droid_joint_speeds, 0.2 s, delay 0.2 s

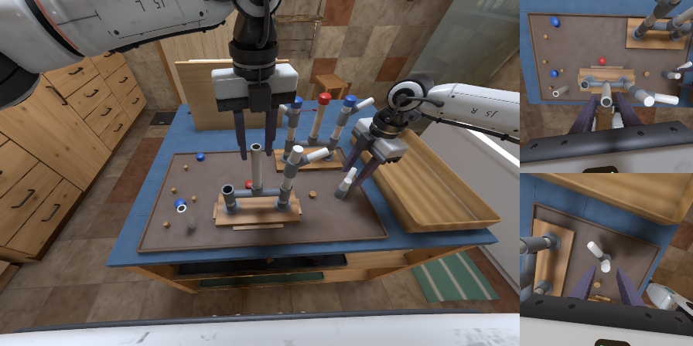R joints 95 56 -102 95 -85 82 -63, 482 -303 122, -2 5 -100, -98 -20 1, 49. L joints 107 11 -87 86 -74 97 -93, 437 -3 276, 1 0 -100, 20 -98 0, 45. Torso joints 349. Base. Head -2 50. Camera 147 -2 544, 64 -2 -77, -3 -100 0

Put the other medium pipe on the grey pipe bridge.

[0.00, 0.00, 0.00, 0.00, 0.00, 0.00, 0.00, 0.62, 0.12, 0.43, -0.01, 0.42, 0.14, 0.03, -0.04, 0.61, -0.001, 0.000, 0.000, 0.00, 0.00, 0.00]
